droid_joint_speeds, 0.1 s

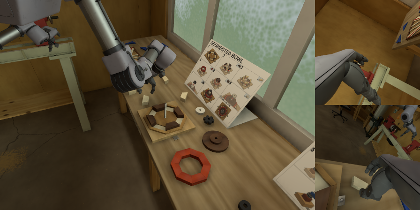R joints -11 26 101 62 -92 -95, 290 -308 861, 1 0 -100, -18 98 0, 47, tips 14 16 124, 23 77 125, 5 78 125, -11 40 65, -27 38 59. L joints -26 18 129 143 51 -149, 399 338 1004, 37 52 -77, -87 -11 -48, 96, tips 15 12 123, 26 -105 124, 5 -106 125, -16 -106 122, -40 -102 103. Torso joints 613. Base. Camera -474 -651 1461, 72 26 -64, 34 -94 -1

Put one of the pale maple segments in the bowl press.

[0.02, -0.03, 0.00, -0.04, -0.04, -0.05, 0.51, 0.000, 0.000, 0.000, 0.000, 0.000, 0.000, 0.000, 0.000, 0.000, 0.000, 0.000, 0.000, 0.000, 0.000, 0.000, -0.01, -0.01, 0.00, -0.01, 0.00, 0.00, 0.00, 0.000, 0.000, 0.000, 0.000, 0.000, 0.000, 0.000, 0.000, 0.000, 0.000, 0.000, 0.000, 0.000, 0.000, 0.000, -0.001, 0.000, 0.000, 0.00]
